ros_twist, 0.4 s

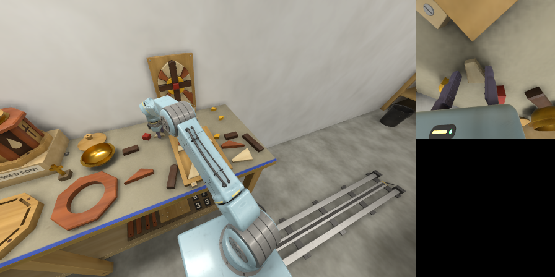R 702 183 860, -1 0 -100, -90 44 0, 46. Base. Head -22 45. Camera 15 154 1456, 66 -27 -71, -38 -92 0

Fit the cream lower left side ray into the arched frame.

twist: {linear: {x: 0.000, y: 0.000, z: -0.006}, angular: {x: 0.00, y: 0.00, z: 0.00}}
gripper: {position: 0.029}
cmd_vel: {linear: {x: 0.000, y: 0.000}, angular: {z: 0.000}}
head: {pan: 0.00, tilt: 0.00}
